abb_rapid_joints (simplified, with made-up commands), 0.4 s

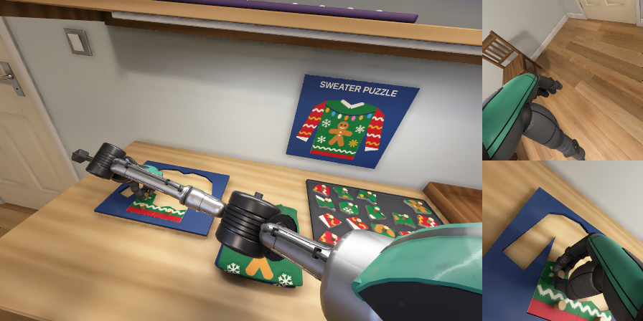R joints 68 2 -51 54 7 -92 84, 670 -89 36, 2 3 -100, 66 -75 -1, 5, tips 16 35 124, 23 55 126, 6 56 125, -10 41 61, -21 40 55. L joints -16 36 65 132 54 -99 8, 300 520 166, 1 -1 -100, -91 -41 0, 96, tips 15 12 123, 21 -106 124, 4 -106 125, -13 -107 122, -28 -104 102. Torso joints 225. Base. Head -34 27. Camera 141 -51 495, 66 -50 -56, -55 -83 8
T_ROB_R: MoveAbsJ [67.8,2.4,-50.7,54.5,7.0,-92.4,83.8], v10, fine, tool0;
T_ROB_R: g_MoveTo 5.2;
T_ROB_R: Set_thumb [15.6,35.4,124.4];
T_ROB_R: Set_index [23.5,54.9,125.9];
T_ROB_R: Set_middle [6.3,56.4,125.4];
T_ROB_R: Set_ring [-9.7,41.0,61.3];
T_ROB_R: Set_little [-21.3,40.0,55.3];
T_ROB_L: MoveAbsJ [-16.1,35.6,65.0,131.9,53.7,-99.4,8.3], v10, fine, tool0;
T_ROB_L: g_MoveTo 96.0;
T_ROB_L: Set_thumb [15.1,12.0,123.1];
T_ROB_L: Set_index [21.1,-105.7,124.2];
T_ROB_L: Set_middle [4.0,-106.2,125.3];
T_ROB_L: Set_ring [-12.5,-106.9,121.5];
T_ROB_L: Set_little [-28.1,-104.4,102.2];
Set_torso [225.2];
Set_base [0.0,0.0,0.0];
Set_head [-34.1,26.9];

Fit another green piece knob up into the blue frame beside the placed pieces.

T_ROB_R: MoveAbsJ [67.6,2.8,-50.8,55.0,7.2,-92.1,83.1], v10, fine, tool0;
T_ROB_R: g_MoveTo 8.6;
T_ROB_R: Set_thumb [15.5,34.3,124.4];
T_ROB_R: Set_index [23.7,56.4,125.8];
T_ROB_R: Set_middle [6.3,57.9,125.4];
T_ROB_R: Set_ring [-9.9,40.7,61.4];
T_ROB_R: Set_little [-20.9,39.9,55.2];
